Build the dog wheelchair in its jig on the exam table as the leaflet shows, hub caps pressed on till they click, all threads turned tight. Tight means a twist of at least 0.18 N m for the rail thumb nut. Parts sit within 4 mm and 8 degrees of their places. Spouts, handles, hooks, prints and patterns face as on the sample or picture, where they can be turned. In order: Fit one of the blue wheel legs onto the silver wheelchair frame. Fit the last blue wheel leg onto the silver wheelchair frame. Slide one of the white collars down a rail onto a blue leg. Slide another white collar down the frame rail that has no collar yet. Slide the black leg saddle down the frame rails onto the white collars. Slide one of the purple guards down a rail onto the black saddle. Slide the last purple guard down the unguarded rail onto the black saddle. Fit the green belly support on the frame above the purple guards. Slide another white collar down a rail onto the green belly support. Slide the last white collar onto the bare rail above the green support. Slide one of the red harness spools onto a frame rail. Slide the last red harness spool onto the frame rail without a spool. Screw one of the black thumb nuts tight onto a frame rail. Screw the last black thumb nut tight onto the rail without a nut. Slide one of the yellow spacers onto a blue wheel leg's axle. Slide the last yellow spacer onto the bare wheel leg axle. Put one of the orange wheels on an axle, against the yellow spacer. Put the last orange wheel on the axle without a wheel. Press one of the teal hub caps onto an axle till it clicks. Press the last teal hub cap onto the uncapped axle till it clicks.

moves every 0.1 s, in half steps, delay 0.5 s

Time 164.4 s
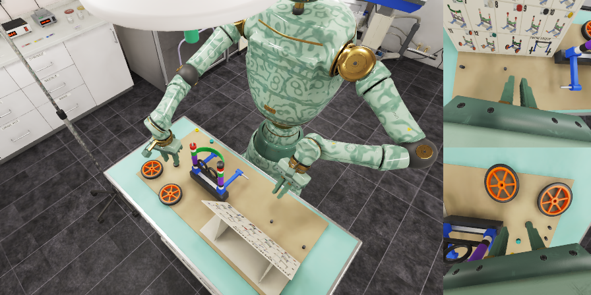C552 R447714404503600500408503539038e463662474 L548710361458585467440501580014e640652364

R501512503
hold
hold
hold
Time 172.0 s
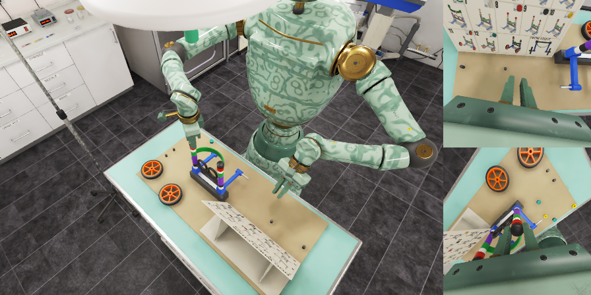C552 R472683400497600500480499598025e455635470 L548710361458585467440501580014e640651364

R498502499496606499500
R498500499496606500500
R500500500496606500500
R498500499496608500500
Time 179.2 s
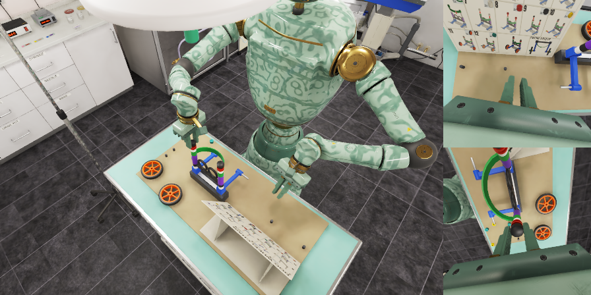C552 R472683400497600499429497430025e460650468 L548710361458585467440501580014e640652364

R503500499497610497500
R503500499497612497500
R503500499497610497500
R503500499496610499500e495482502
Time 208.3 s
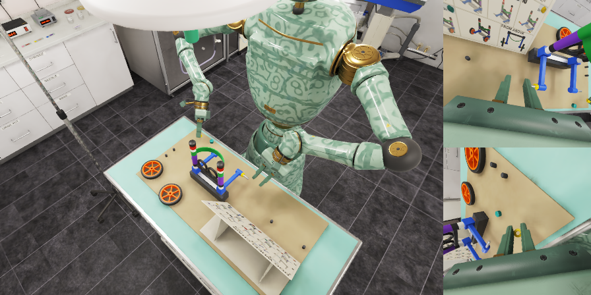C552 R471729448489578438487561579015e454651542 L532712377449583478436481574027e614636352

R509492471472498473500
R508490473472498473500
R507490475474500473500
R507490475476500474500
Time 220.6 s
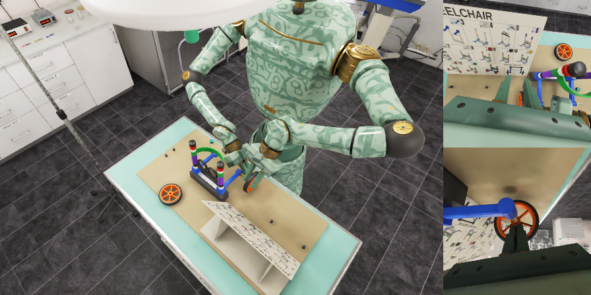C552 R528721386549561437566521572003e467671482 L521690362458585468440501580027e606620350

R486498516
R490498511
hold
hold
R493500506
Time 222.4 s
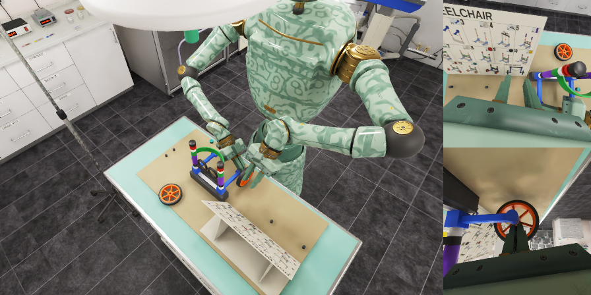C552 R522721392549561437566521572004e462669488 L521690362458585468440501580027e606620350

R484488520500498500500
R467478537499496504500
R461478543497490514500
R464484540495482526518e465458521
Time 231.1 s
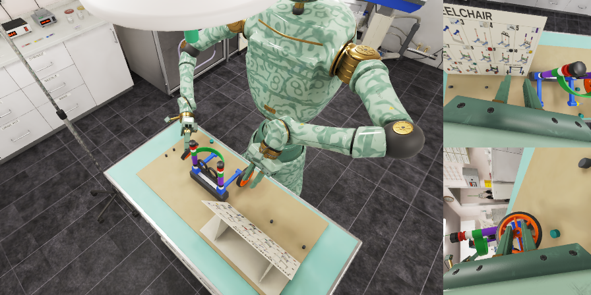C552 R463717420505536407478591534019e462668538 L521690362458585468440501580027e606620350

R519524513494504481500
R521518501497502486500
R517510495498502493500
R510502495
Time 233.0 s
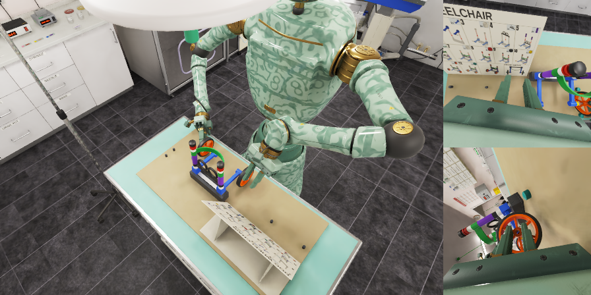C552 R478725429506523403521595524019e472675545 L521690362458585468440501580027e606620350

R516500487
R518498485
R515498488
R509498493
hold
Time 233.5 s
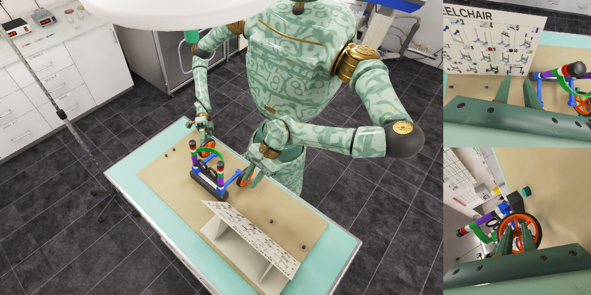C552 R480725428506523403521595524019e473676544 L521690362458585468440501580027e606620350

hold
hold
R503498499500500500510
R503498499500500500507
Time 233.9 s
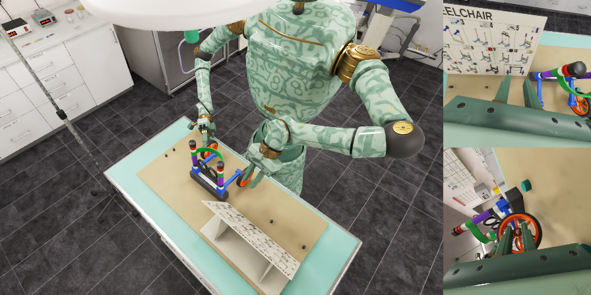C552 R483725425506523403521595524019e476679543 L521690362458585468440501580027e606620350

hold
R500500500
hold
hold
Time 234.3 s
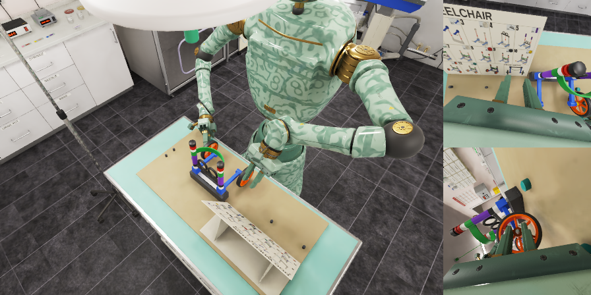C552 R483725425506523403521595524020e477679543 L521690362458585468440501580027e606620350

hold
R492496521 L492508523500500500503
R484492537501498503500 L483516547503500499500
R480492535505496508500 L472526571505500498500
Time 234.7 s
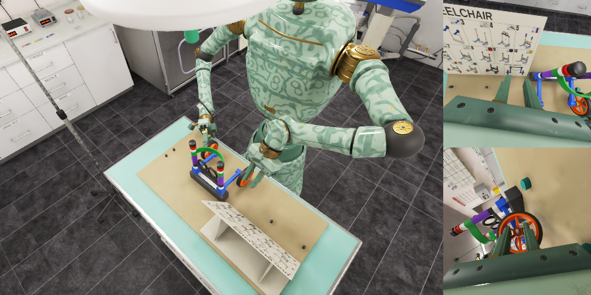C552 R483725425506523403521595524026e477679543 L521690362458585468440501580027e606620350

R481490523510494514500 L466530586507502498500
R479490509514490520500 L463534593506502500500e413520517
R478490502517488523500 L463532593506502500500
R475488499520488527500 L463534595
R475490499519488528500 L463532593504500500500
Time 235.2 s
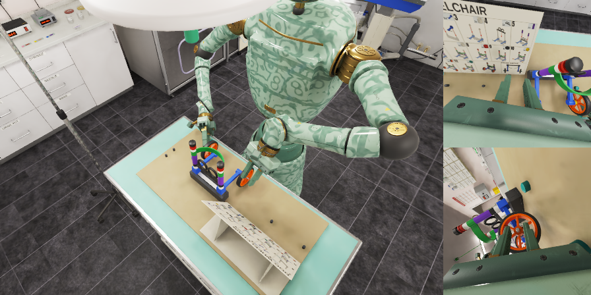C552 R481724429506524403521595524026e475676546 L519692366458585469440500580027e602621350

R477488500519486528500 L465532596
R475488499519488528500e476478491 L467532594503500499500
R475488499522488527500e478482490 L473530597
R475488499522488527500 L477526598501502498500
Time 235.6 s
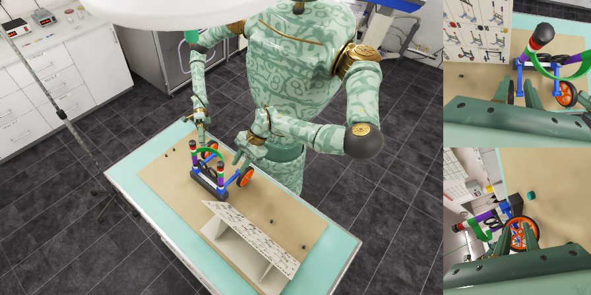C552 R477722432508534406506594534026e470671548 L512699385458587473441497581030e584625354

R473488498519486528500 L480524601
R472488500519486528500 L480524601499500497500
R472488500520486527500 L477526598
R472486500520488527500 L472528594499500497500
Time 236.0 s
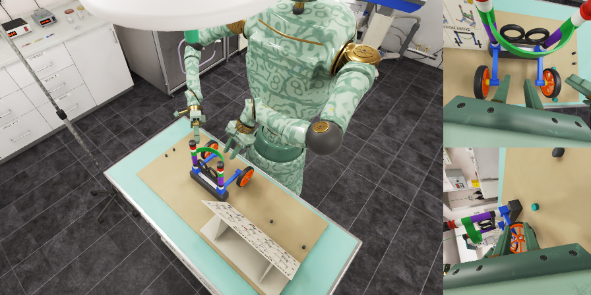C552 R471720432508549413483587547026e465666546 L504706405459587475441495581030e565632363

R473486498521488529500 L463532578498500499500
R474486501521488529500 L454536560496500499500e476548572
R472486500520486527500 L450538537e498566557
R472486500520486527500 L453542519498500499500e511570545
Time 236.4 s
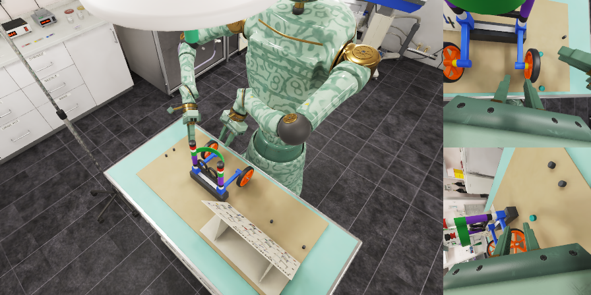C552 R465718432504562422461573556026e460661543 L499711427460588475441496581030e550639378

R471486498519488528500 L466546505e513554535
R472486500519488528500 L483544500e513544522
R470486500521488529500 L492528497499500502500e515534510
R470484500522488527500 L499514497e513524505
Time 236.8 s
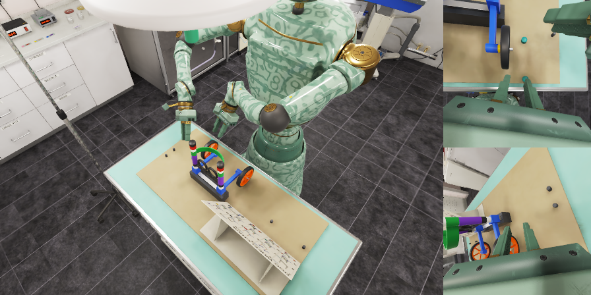C552 R459715432497574433442554561026e456658539 L491719444461588473441499581030e541647396

R472484500520488527500 Le506510500
R474486501518488526500
R478488501514490520500
R485490501510494514500
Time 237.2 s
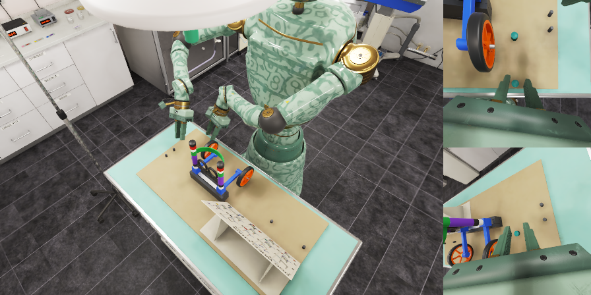C552 R452712432487581443427531561026e453656534 L484728447462588471441501580030e543658404

R492494499505498508500
R498498499
hold
hold
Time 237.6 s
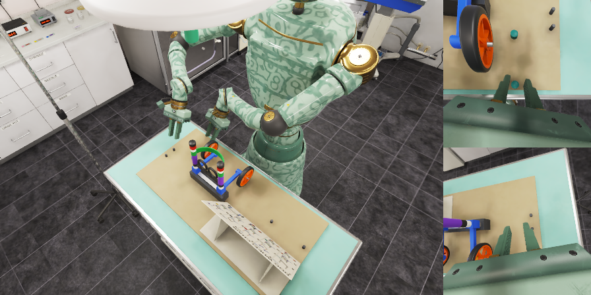C552 R446709432475585454418507557026e451655529 L483730446462588471440501580030e544662405

L500512500
L500526500
L502530501
L502524501
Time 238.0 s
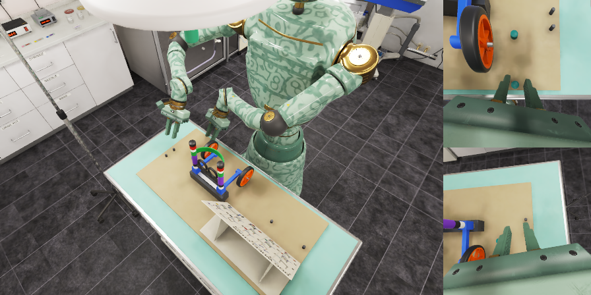C552 R444708432471585457416499555026e450655527 L483730446462588471440501580030e544661405

L502516501
L500508500
hold
hold
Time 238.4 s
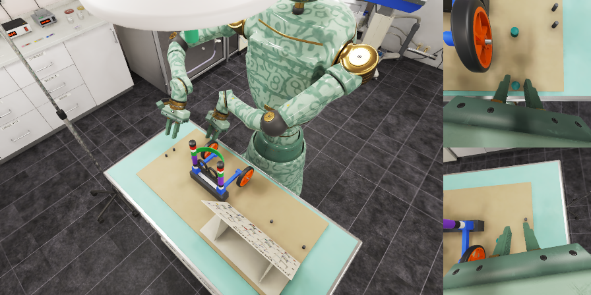C552 R444708432471585457416499555026e450655527 L483733446462588471440501580030e545663406

L502498501500500500470
hold
hold
hold
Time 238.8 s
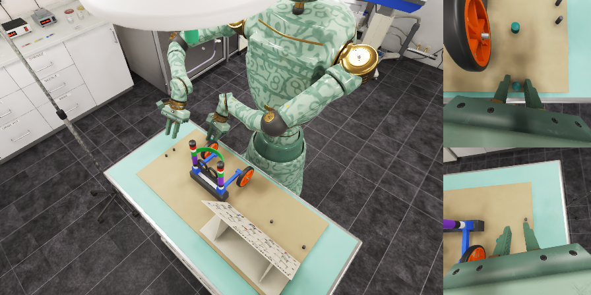C552 R444708432471585457416499555026e450655527 L483736446462588471440501580030e545664407

hold
hold
L502476501
L504452501502500501500
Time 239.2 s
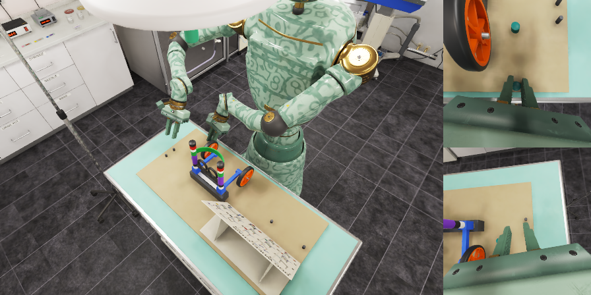C552 R444708432471585457416499555026e450655527 L483736446462588471440501580017e545664407

L513442499509496503500
L525444494516494508500
L536446488525490513500
L544446480531488516500
L545452470532488516500
L542456460532488516500
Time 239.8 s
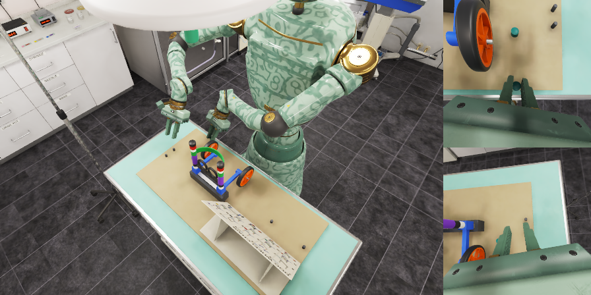C552 R444708432471585457416499555026e450655527 L484730446461588472440499580017e545663405

L540464451534488517500
R504500500500500500474 L540468444534486517500
R521504489498498499500 L541472436534486519500
R541510477495496496500 L540474432532488518500
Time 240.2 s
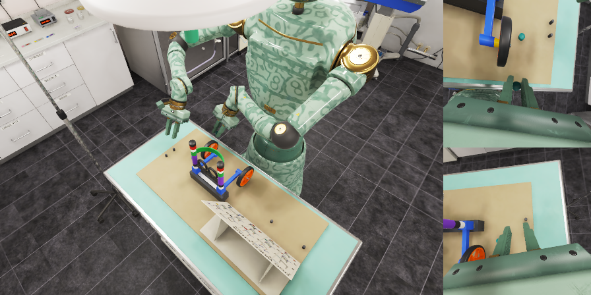C552 R444708432471585457416499555026e450655527 L492718443454588486436478574017e551661390

R561514461493494495500 L542476428532488518500
R574516449491494495500 L545480425532488516500
R582514441490494492500 L548480422534488519500
R582510439491494490500 L550480423534488519500
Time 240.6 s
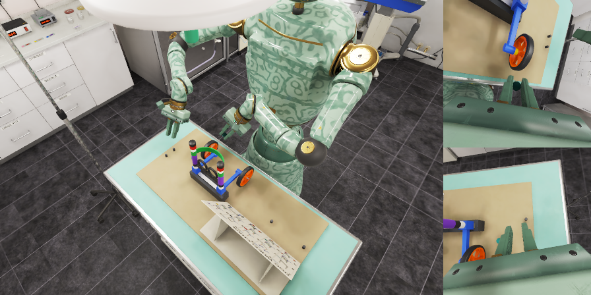C552 R444708431471585457416499555005e450655527 L500711432444583503434453559017e568660373

R584508441491494490500 L551484425532488518500
R588508445492496488500e531542450 L550486429532488518500
R592508453490496488500e536544456 L549494431534488519500
R596508459490496488500 L548502433534488517500
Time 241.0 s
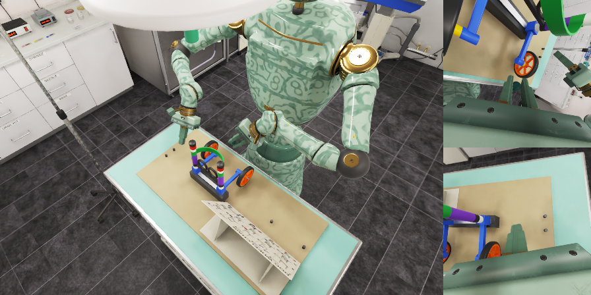C552 R458711422476584451414505551000e452661520 L510706416434573516436434539017e595658360

R597514468490498486500 L542512439534488519500
R597518474491498484500 L532522443532488518500
R594530482489498483500 L525540450532488518500
R585538484489500483500 L513554458532488518500
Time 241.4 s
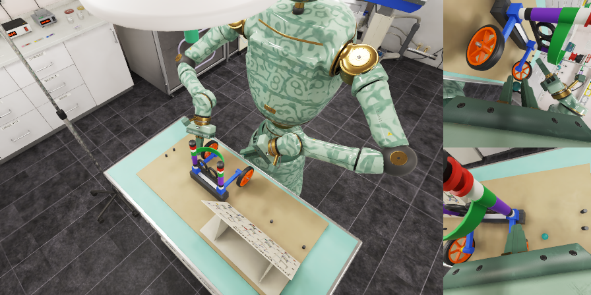C552 R476713410485582445413516547000e458669509 L520703401423559525444419516017e623651357

R568540489490500486500 L503568469529490515500
R549534495493500489500 L495570479525490513500
R524520498 L486556493517492511500
R511508500499500497500 L482538504511494506500
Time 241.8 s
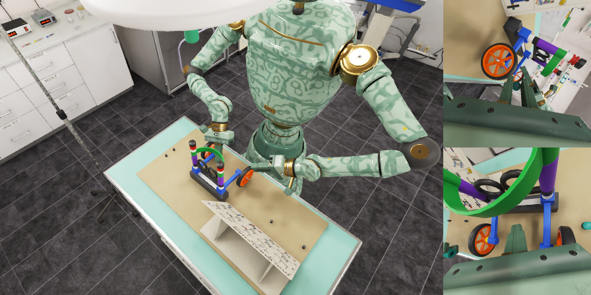C552 R497717403494579439415528544000e466678501 L529707388414542531454412492017e635644358

L485518507
L492504505
R499500502 L497500503500500500500
hold
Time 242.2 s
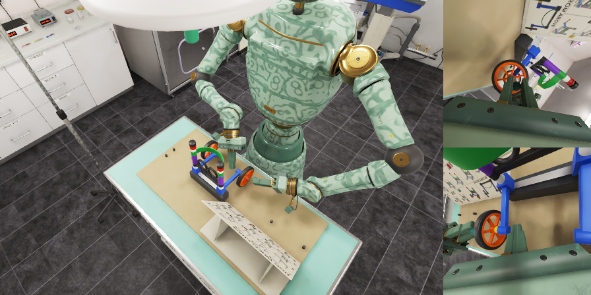C552 R510725401501576435418538542000e474685500 L529722382409526532465411471017e630653360

hold
hold
R503498497 L495498507
R507498494 L489498513
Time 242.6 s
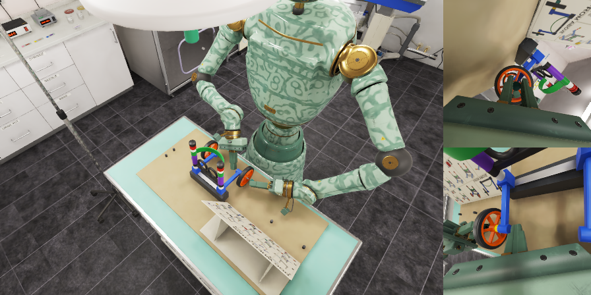C552 R510725400502575434418539542000e475685500 L527725383408523531467412467017e626658362

R509500493 L486498516
R508500495 L486498514
R505498498 L492498510
hold
hold
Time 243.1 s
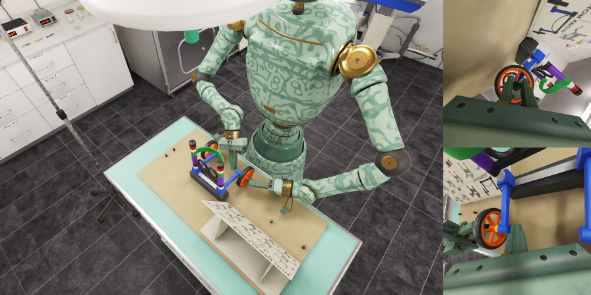C552 R511725400502575434418539542000e475685500 L526726384408523531467412467017e625659362

R506498496 L495498507
R509498493 L492498510
R512498490 L486498514
R516498487499498497500 L483498517e485504499
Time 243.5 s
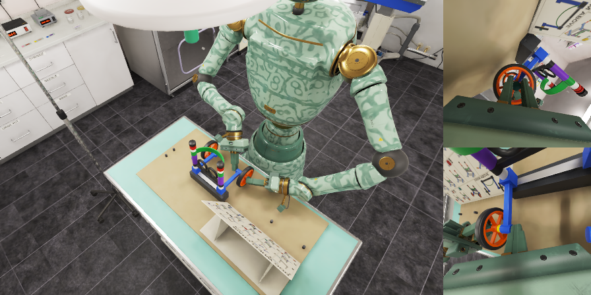C552 R512725399501575434418538542000e476686499 L524725386408523531467412467017e624660362

L484498515502502501500
hold
hold
R510498491 L490498511
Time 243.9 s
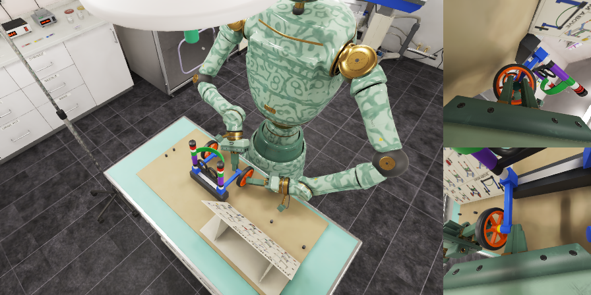C552 R512725399501576435418538543000e477686498 L524725386408524530467412467017e625661362

R506498496 L495498507
R500498500 L499498502
R497498503 L505498498
hold
L505498498
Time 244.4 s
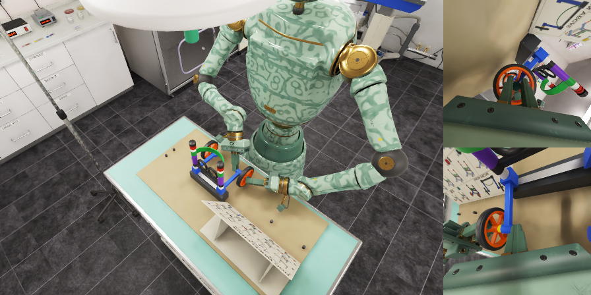C552 R512725399500576435418537543000e477686497 L523726386408524530467412467017e624660362

hold
hold
L503498499500500500511
L500498500
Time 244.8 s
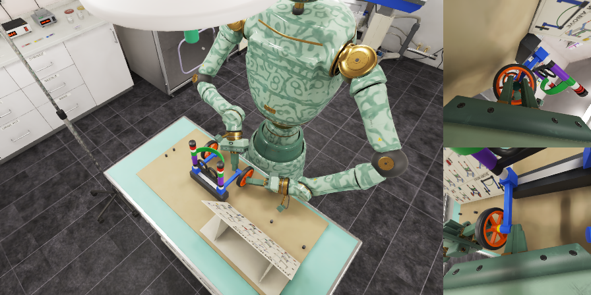C552 R512725399502576435418539542000e476686498 L523725386408523531467412467017e624660362

hold
hold
hold
R491488518 L519496488496500499500
R479478533499500502500 L535492479492500497500
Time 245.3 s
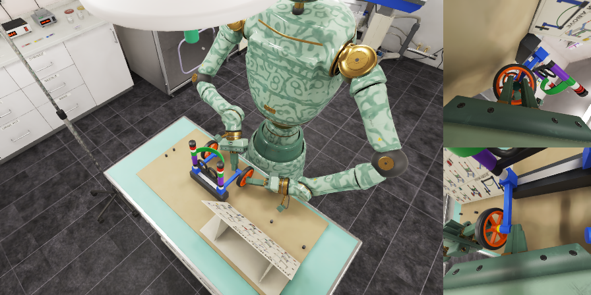C552 R512725399502575434418539542000e476686499 L523725386408524531466412467026e624660362

R464470529501500509500 L532488478486498497500
R450466515500498517530 L515490482482498496500
R423464506501496526500e467472509 L503494486479500494500
R404466505502496530500 L495492490477500494500
R392472509502494529500 L493490489474498490500
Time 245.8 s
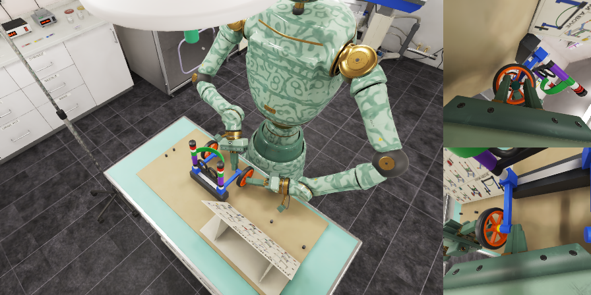C552 R511724400502575434418539542000e475685500 L525725385408524531466412468028e625659362

R391484517501490526500 L492490486470498489500
R394498527500490523500 L490490486468500488500
R401510536499490519500 L492490486468502488500
R420520543499488515500 L496492488474502490500
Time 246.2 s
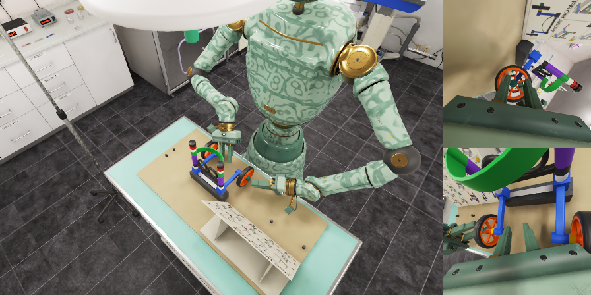C552 R500718405494575435413529541030e468681504 L529723381409530527464409479028e630655361

R440528546499488515500 L497494490483500494500
R472536547498488512500 L498496495491500497500
R496542545498488510500
R506548534498492506500
